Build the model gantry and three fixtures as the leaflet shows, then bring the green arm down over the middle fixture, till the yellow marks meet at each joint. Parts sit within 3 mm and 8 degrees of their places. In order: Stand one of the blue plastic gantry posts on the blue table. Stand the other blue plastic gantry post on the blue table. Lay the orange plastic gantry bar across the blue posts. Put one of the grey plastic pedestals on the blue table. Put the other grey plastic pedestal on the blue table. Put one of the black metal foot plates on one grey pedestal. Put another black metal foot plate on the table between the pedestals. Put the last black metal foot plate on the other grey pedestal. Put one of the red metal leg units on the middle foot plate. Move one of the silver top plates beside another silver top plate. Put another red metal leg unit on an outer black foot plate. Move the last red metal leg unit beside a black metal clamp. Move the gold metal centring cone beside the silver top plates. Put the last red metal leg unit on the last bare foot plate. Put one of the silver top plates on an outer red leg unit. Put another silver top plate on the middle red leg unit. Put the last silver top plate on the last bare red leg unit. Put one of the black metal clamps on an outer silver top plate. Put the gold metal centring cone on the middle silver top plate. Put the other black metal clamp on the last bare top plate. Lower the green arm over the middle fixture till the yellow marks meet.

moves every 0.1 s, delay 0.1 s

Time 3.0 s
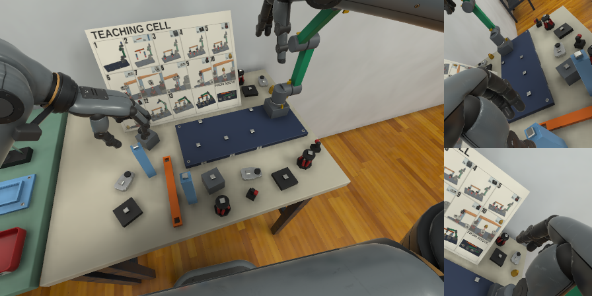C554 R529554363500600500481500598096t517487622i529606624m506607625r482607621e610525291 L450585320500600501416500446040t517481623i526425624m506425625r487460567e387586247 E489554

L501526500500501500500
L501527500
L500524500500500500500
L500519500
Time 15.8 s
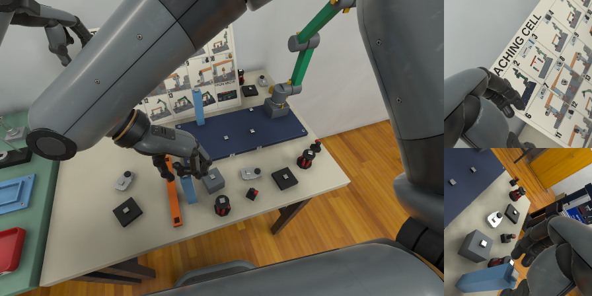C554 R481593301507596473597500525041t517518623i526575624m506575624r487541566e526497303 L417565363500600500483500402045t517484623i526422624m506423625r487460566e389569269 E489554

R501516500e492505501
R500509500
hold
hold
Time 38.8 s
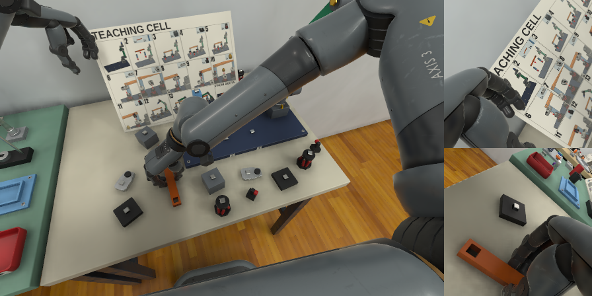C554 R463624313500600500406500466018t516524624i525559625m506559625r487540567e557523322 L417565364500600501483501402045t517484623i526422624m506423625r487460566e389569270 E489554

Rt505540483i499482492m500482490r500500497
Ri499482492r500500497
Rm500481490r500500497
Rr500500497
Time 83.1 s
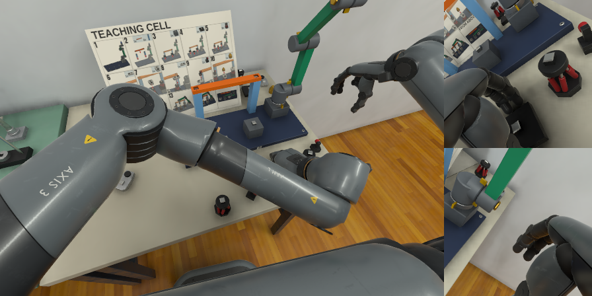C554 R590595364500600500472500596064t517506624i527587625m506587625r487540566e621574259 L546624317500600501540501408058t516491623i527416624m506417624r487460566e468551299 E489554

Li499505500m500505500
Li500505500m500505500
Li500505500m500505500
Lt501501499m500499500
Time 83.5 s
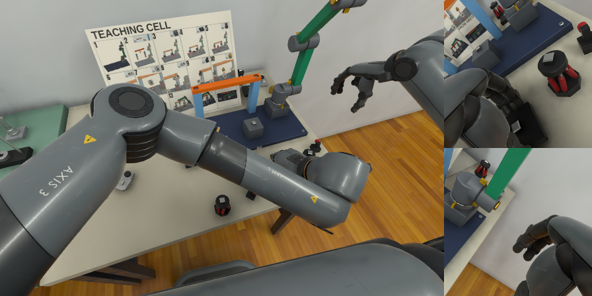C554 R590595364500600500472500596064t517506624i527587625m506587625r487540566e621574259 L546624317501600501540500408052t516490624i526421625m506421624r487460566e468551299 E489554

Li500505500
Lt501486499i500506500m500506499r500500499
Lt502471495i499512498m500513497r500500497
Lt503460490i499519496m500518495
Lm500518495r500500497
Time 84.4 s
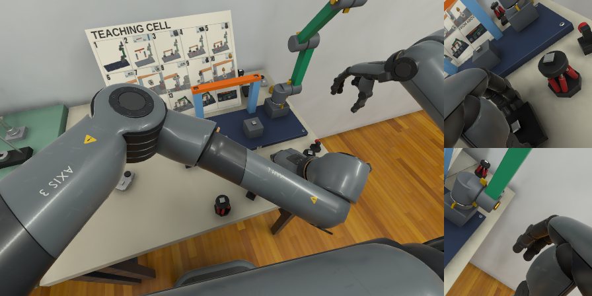C554 R590595364500600500472500596064t517506624i527587625m506587625r487540566e621574259 L546624317501600501540501409047t516486623i526422624m506422624r487460561e468551299 E489554

L499502499r500499497
L496493501
L491483505e492481504
L478478516500501500500r500499499e480471508
L464480525500502500500e464472509
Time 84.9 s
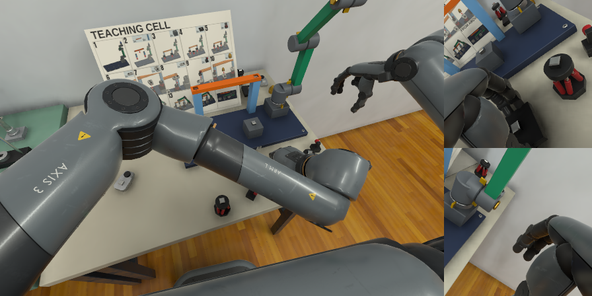C554 R590595364500600499472501596064t517506624i527587625m506587625r487540566e620574259 L544621317500600500540500408047t515487623i526423624m506422624r487459558e466548300 E489554

L454484531500503501500
L451486535500504501500
L450490535500504500500e447493500
L451490534500503500500e449497497
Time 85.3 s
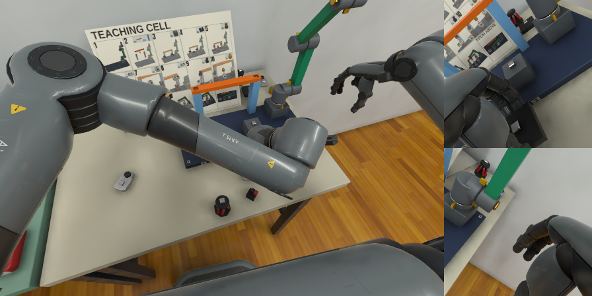C554 R590595364500600500472500596064t517506624i527587625m506587625r487540566e621574259 L526614330499600501536501407047t515487623i526423624m506422624r487458557e447539303 E489554

L454491531500503501500e456494494
L460492528e466491493
L469495521500502501500t506461489r500499499e474494493
L479495516e484496495
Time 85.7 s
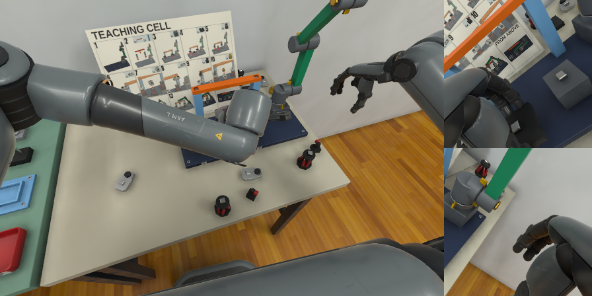C554 R591595364500600499472501596064t517506624i527587625m506587625r487540566e621575259 L506610344499600501532501405047t515487623i526423624m506422624r487458557e428536301 E489554

L489498508e491498497
Le497498499
L500500499501500500500
hold
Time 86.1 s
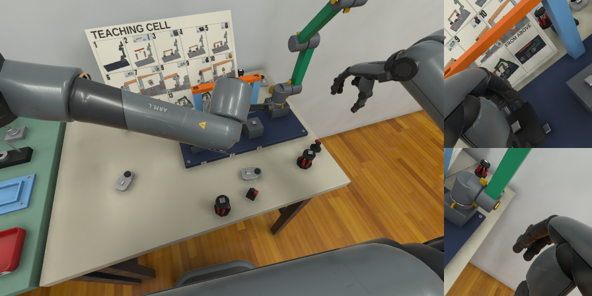C554 R590595364500600500472500596064t517506624i527587625m506587625r487540566e621574259 L500609348499600500531501405047t517487623i526423624m506423624r486457556e423535299 E489554

hold
L504505502499500500500
L508510504
L510513505499500500500
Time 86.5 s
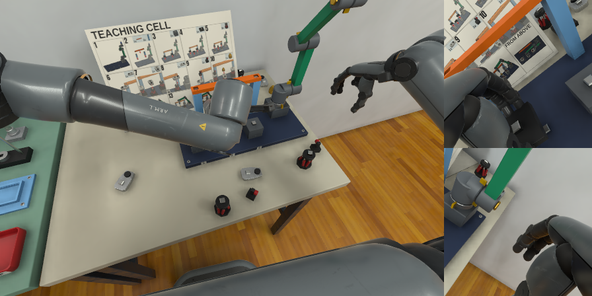C554 R590595364500600500472500596064t517506624i527587625m506587625r487540566e621574259 L501610349499600501531501405047t517487623i526423624m506423624r486457556e424535299 E489554

L509513505499500500500
L505512504
L502511502
L501508500
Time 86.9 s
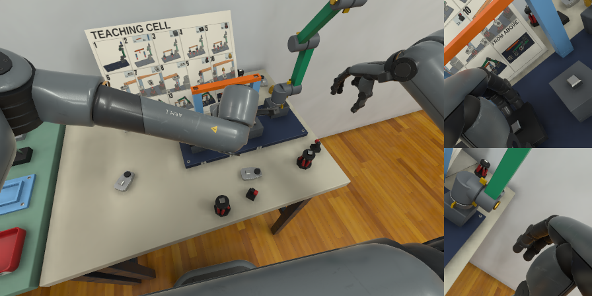C554 R590595364500600500472500596064t517506624i527587625m506587625r487540566e621574259 L504615351498600499531500405047t517487623i526423624m506423624r486457556e428539301 E489554

L501505499
L500504500
L500503500
L500502500
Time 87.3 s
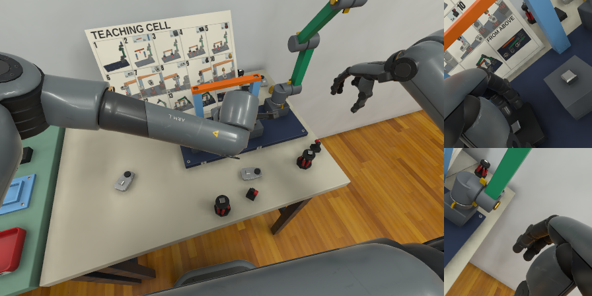C554 R590595364500600500472500596064t517506624i527587625m506587625r487540566e621574259 L505618351498600499531500405047t517487623i526423624m506423624r486457556e429541301 E489554

hold
hold
hold
L500501500
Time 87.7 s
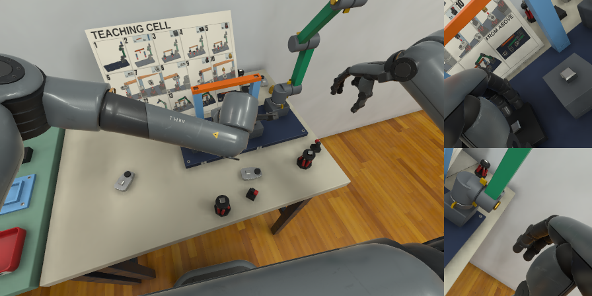C554 R590595364500600500472500596064t517506624i527587625m506587625r487540566e621574259 L505619351498600499531500405047t517487623i526423624m506423624r486457556e429541301 E489554

L500503500t503460489
L500504500
L500503500
hold
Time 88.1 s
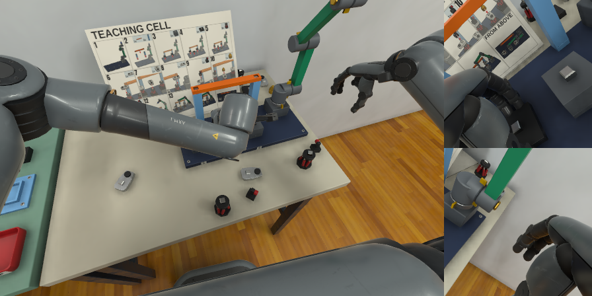C554 R590595364500600500472500596064t517506624i527587625m506587625r487540566e621574259 L505620351499600500531500405047t516487623i526423624m506423624r486457556e429542301 E489554

hold
Lt503469493i499516497m500516495
L500501500t501489499i500505499m500505499
Lt500501500i500499500m500499500
Lt500501500i500498500
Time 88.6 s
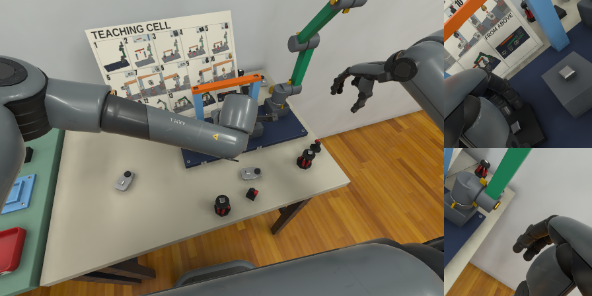C554 R590595364500600500472500596064t517506624i527587625m506587625r487540566e621574259 L505620351499600500531500405048t515488623i526423624m506423624r486457556e429542301 E489554

Lt500501500i500498500m500498500
Lt500501500i500497500m500498500
Lt501505499i501494500m500494500r500501502
Lt502508499i501487500m500488500r500501505
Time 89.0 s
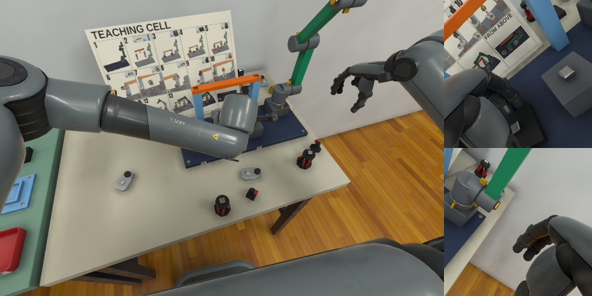C554 R590595364500600500472500596064t517506624i527587625m506587625r487540566e621574259 L505620351499600500531500405053t515491623i527421624m506420624r486457556e429542301 E489554

Lt501505500i501486500m500487500r500501505
Lt501501501i501489500m500490500r500501505
R499500500 L499499500t500496501i500501501m500500501r500502506
R492497497500498500500 L499490500t501490500i499508500m500506500e498490500
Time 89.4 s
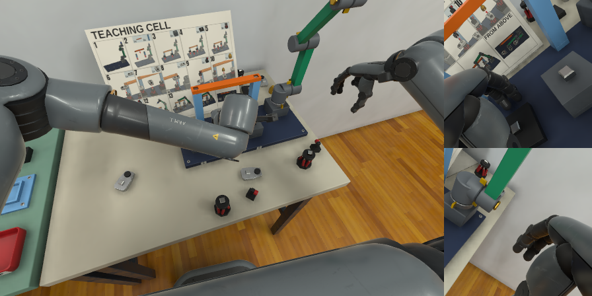C554 R590595364500600500472500596064t517506624i527587625m506587625r487540566e621574259 L505620351498600500531500405073t516496623i528406624m506408624r487459562e429542301 E489554

R483494493500495500500e500500499 L498479499t501478499i499515500m500514499r500501500
R475490488501490500500e501502501 L494468494500502500500t502466494i499519499m500518497r500500497e487480497
R469489485500485500500 L488462487500504500500t500507500i500499500m500499500r500500501e479477492
R468486485500484500500 L482455483500507500500e468471486
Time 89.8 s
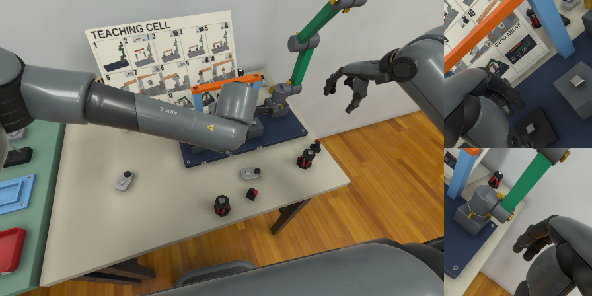C554 R582592360500600500461500592064t517506624i527587625m506587625r487540566e621574258 L503610349499600500529500404028t518469621i526424624m506424623r487460563e427537300 E489554

R470488486500486500500 L478455479500509499500e464473481
R476491490500491500500 L477455478500510499500e463475477
R483494493500494501500 L477456478500510500500e464476474
R492497496 L479460479500509501500e470479474
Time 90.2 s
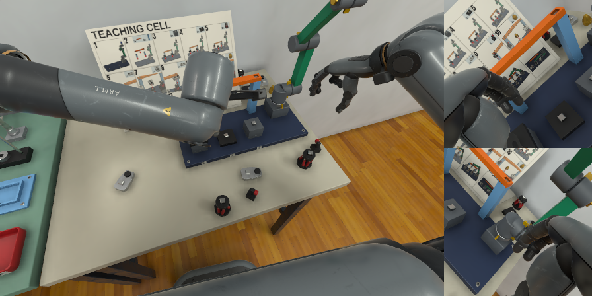C554 R571588355501600500446500584064t517506624i527587625m506587625r487540566e621573260 L494591340500600501516501401061t517492624i527414625m506414624r487460566e412526292 E489554

L483466482499507500500e476483476
L487474487499504500500
L491482492499502500500
L495491496
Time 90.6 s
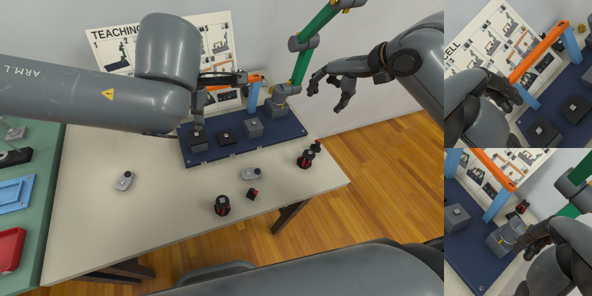C554 R569587354500600500444500583064t517506624i527587625m506587625r487540566e621573261 L487577333500600501508500400061t517492623i527414625m506414624r487460566e401518282 E489554

L498497499500501501500
L500499500
L500500500500500500500
hold
L500500500 B500500497
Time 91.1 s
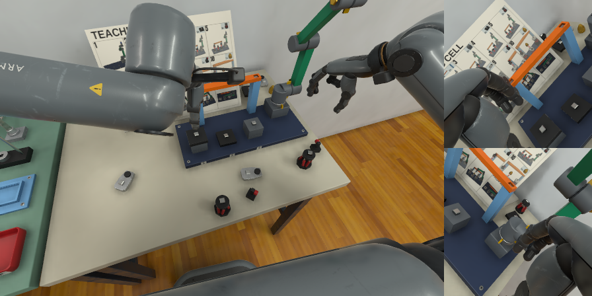C554 R570587354500600500444500583064t517506624i527587625m506587625r487540566e621573261 L486576333500600500507500400061t517492623i527414625m506414624r487460566e399517280 E489554

B500500491
B500500482
B500500475
R501500499 L501500500 B500500469
